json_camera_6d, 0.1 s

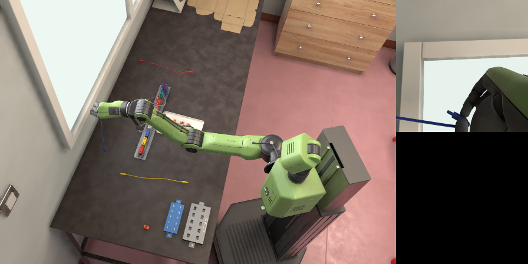R -418 -100 1601, -64 -26 72, -77 21 -60, 0, tips 19 37 106, 19 56 107, 7 45 62, -10 43 55. Base. Camera 1669, 7 -53 -84
{"arm": {"position": [-0.418, -0.100, 1.601], "rotation": [-0.005, 0.940, 0.340, -0.770, 0.213, -0.601], "gripper": 0.000, "thumb": [0.019, 0.037, 0.106], "index": [0.019, 0.056, 0.107], "middle": [0.007, 0.045, 0.062], "ring": [-0.010, 0.043, 0.055]}, "base": [0.000, 0.000, 0.000]}

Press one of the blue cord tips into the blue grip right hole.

{"arm": {"position": [-0.418, -0.100, 1.602], "rotation": [-0.006, 0.941, 0.339, -0.771, 0.212, -0.601], "gripper": 0.000, "thumb": [0.019, 0.043, 0.103], "index": [0.020, 0.050, 0.104], "middle": [0.007, 0.045, 0.063], "ring": [-0.010, 0.043, 0.055]}, "base": [-0.012, 0.000, 0.081]}
